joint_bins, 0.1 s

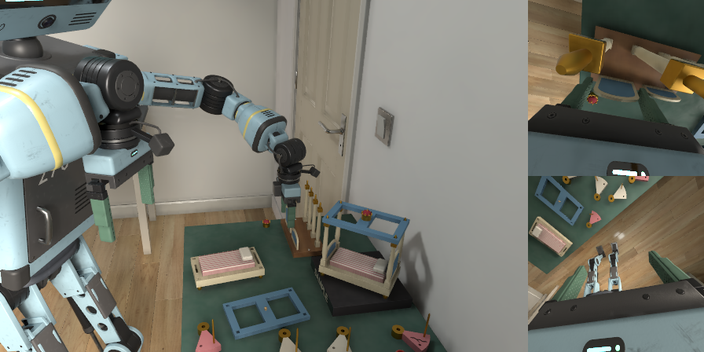R joints 114 49 -80 121 -73 102 -105, 362 -203 1160, 0 -1 -100, 0 -100 1, 110. L joints 90 48 -102 76 -94 68 -126, 521 360 856, 1 0 -100, 39 -92 0, 80. Torso joints 499. Base. Camera 707 -703 1496, -22 88 -43, 97 24 1

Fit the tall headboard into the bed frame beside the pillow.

128 128 128 128 128 128 128 255 128 128 128 128 128 128 128 136 128 128 128 128
